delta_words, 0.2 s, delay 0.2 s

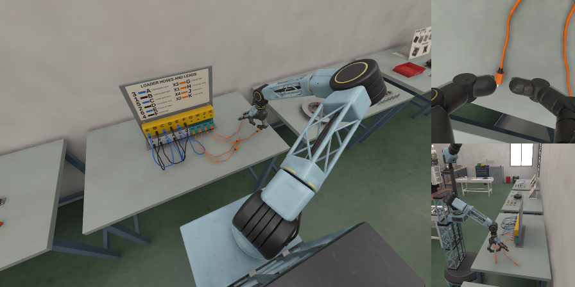R 283 824 814, 6 100 6, -73 0 68, 15, tips 0 -21 157, 30 125 157, 0 18 160, -30 125 157. Base. Camera 915, 0 78 62, 100 0 0

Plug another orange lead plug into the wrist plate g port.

R right 22 away 16 tipaway 5 cw 7 close 1t500500500i500499500m500500500r500500500 B500500500
